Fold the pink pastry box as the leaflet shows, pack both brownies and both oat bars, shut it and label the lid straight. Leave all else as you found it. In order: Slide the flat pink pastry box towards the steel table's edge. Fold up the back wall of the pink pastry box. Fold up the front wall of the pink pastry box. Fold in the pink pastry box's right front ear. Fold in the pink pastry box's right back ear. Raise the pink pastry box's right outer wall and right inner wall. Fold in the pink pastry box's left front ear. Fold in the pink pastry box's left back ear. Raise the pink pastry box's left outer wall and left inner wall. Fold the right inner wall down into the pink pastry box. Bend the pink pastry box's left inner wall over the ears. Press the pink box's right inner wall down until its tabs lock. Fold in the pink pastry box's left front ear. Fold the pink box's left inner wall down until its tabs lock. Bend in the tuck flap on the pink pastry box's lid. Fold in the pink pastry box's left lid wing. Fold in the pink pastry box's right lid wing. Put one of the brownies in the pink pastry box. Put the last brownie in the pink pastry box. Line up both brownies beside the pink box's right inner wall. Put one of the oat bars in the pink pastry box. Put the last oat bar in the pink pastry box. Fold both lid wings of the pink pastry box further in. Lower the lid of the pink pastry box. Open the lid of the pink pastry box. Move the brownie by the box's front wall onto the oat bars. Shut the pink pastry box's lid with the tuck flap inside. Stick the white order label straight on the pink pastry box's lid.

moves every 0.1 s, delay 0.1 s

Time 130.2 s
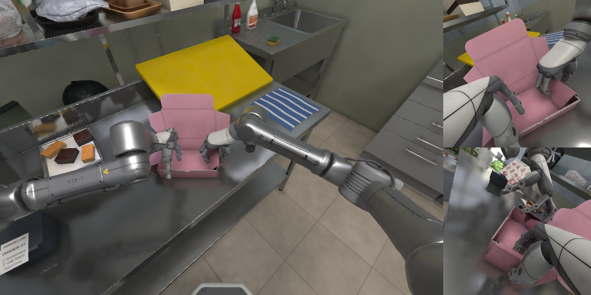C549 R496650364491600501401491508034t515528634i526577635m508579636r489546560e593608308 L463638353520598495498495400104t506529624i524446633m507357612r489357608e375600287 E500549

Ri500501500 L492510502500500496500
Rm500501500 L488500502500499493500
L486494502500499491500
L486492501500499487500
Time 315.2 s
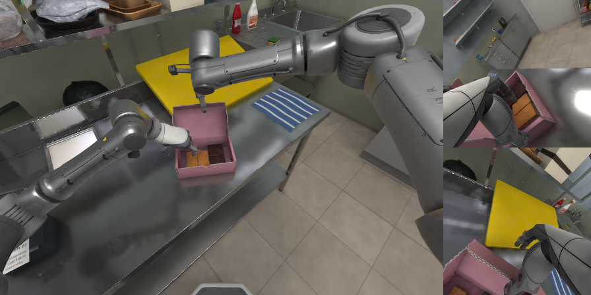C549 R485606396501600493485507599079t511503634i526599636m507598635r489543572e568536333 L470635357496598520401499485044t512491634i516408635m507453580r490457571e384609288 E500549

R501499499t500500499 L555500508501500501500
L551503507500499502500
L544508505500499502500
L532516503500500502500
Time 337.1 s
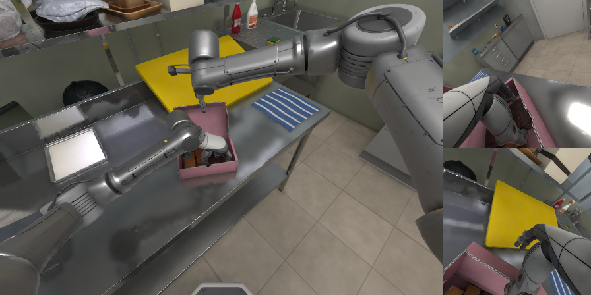C549 R484606395501600493485507599079t511503634i526599636m507598635r489543572e567536333 L498652362500600503402500481039t512487634i516412636m507453574r490456566e411619299 E500549

L501484499
L501484498
L501485498
L498486499
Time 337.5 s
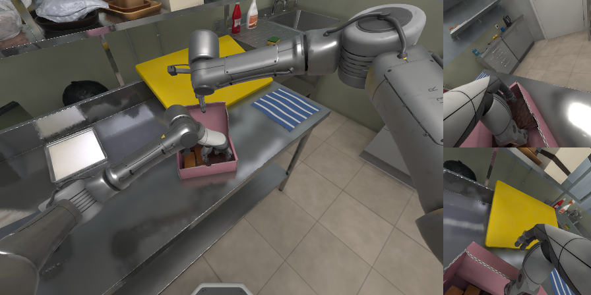C549 R484606395501600493485507599079t511503634i526599636m507598635r489543572e567536333 L498647361500600504402500481039t512487634i516412636m507453574r490456566e410617301 E500549

L488491501e494497500
Rt500501499 L476496503
L470500503
L469501503
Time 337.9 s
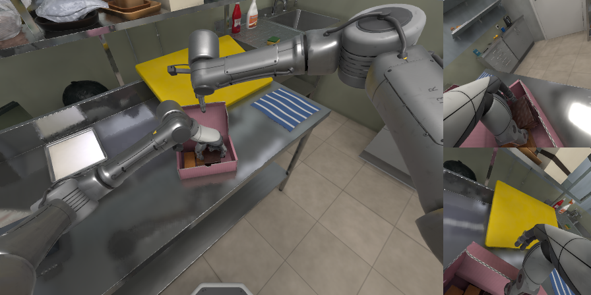C549 R484606395501600493485507599078t511504633i526599636m507598635r489543572e567536333 L492644362500600504402500481039t512487634i516412636m507453574r490456566e407615301 E500549

Rt500500501 L471501503
Rt500499501 L475501503t499497500i501504500m500500499
L484503502t499497500
L493506500t499496500
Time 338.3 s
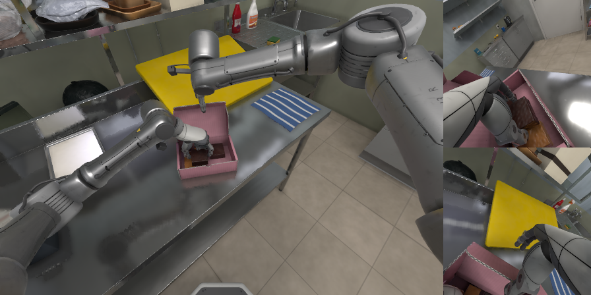C549 R484606395501600493485507599079t511503634i526599636m507598635r489543572e568536333 L481645364500600504402501481039t512487634i516412636m507453574r490456566e399613297 E500549

Rt500501500 L499504500t499496500
Lt499496500
Lt499496500
Lt499496500
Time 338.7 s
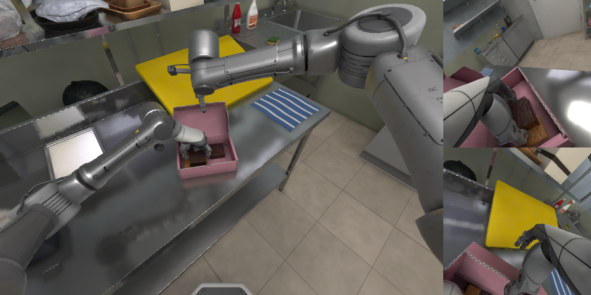C549 R484606395501600493485507599079t511503634i526599636m507598635r489543572e568536333 L480647364500600503402500481038t512487634i517412636m507453573r490456566e398614297 E500549

Lt499496500
Lt499496500
Lt499496499
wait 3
L501499501
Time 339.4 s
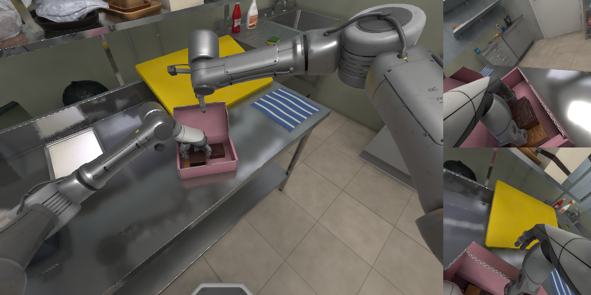C549 R484606395501600493485507599079t511503634i526599636m507598635r489543572e568536333 L480647364500600503402500481038t512487634i517412636m507453573r490456566e398614297 E500549

L501499503
L501499503
L500500501
hold
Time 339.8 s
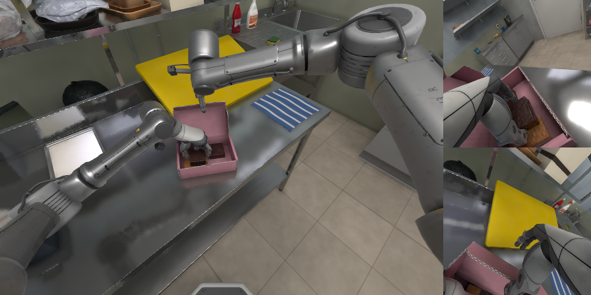C549 R484606395501600493485507599079t511503634i526599636m507598635r489543572e568536333 L480647366500600503402500481038t512487634i517412636m507453573r490456566e399613297 E500549

L500500499
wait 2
R501499498t500502500i500499500m500498500 Lt500497500i500503500
R502499497t501505500i500496500m500495500 Lt500499500i500501500
R502499496i500492500 Lt500501500i500499500
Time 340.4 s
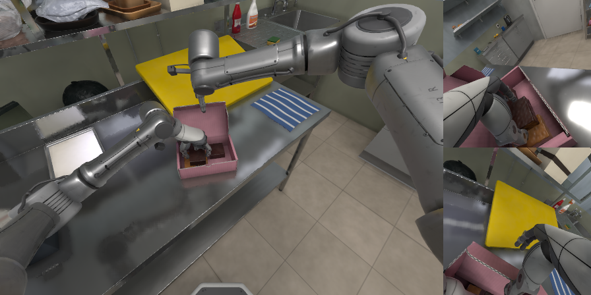C549 R484606395501600493485507599078t511504634i526598636m507598635r489543572e568536333 L479647366500600503402500481038t512487634i517412636m507453573r490456566e399613297 E500549

Rt501505500i500496500m500495500 L501497498
R501499497t501505500i500496500m500495500 L501488497t500501500i500499500
R501499496t500501500i500501500m500499500 L501477495t500501500i500499500
Rt500503500i500498500m500499500r500500498 L498471489t499503500i500497500
